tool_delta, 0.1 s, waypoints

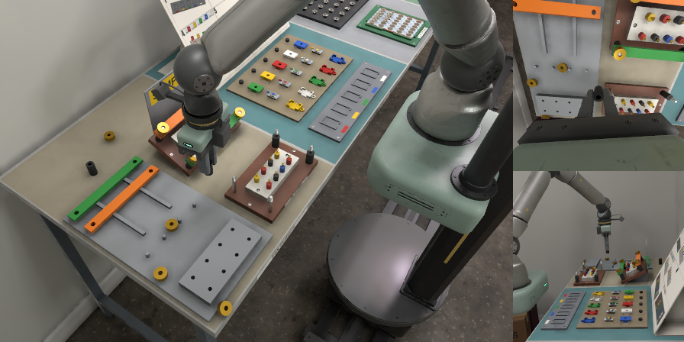R -86 628 544, -1 100 0, 40 0 92, 17. Base. Camera 755, 1 77 64, 100 -2 0

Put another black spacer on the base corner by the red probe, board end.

R404511499501499500496 B500501500
